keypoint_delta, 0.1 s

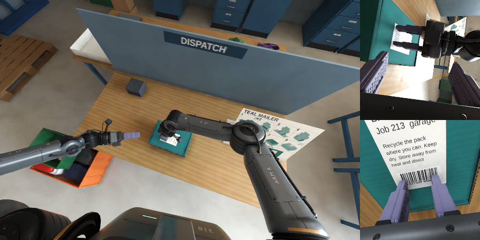R -107 770 197, -25 96 11, -35 1 -94, 36. L -241 647 161, 90 39 20, 42 -89 -16, 94. Base. Head 10 69. Camera 1665, 0 93 36, 100 0 0

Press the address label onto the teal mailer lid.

R501487500514500536486500461 L500500500 B500500500
